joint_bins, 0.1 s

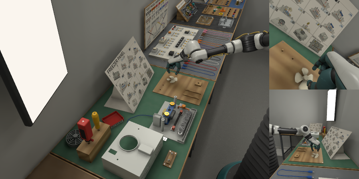R joints -3 56 80 31 -52 44, 404 -642 64, 0 0 -100, 74 -67 0, 18, tips 15 24 124, 15 70 126, 7 43 74, -10 40 66, -21 39 59. Torso joints 448. Base. Camera 994 415 927, -22 -73 -64, -95 32 -3

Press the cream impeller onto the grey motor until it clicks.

131 123 122 125 131 124 7 128 121 130 127 135 129 128 128 129 128 128 128 129 127 130 128 128 128 128
